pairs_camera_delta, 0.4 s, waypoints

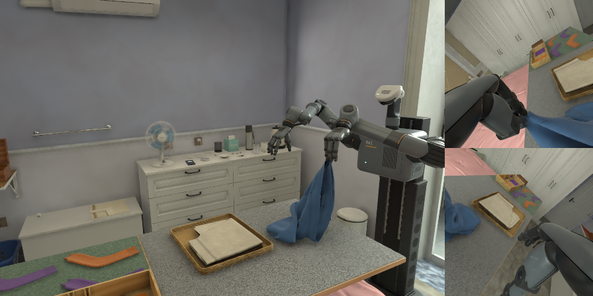R 323 16 1636, 3 97 22, -85 15 -51, 96, tips 17 -13 122, 29 106 124, 6 107 125, -18 107 121. L 448 39 1260, -11 99 9, 68 1 74, 0, tips 16 -33 122, 23 -46 124, 6 -45 124, -13 -48 121. Base. Camera 1541, -3 -97 -22

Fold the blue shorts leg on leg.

R: position x=+0 y=-1 z=+0 rotation rx=+0.0 ry=+0.0 rz=+0.1 | L: position x=+3 y=-70 z=-19 rotation rx=-2.9 ry=+2.9 rz=+4.5 thumb thumb_x=+4 thumb_y=-31 thumb_z=-14 index index_x=-1 index_y=+18 index_z=-9 middle middle_x=+0 middle_y=+9 middle_z=-5 ring ring_x=+0 ring_y=+0 ring_z=+0 | base forward=+0 left=+0 turn_left=+0.0
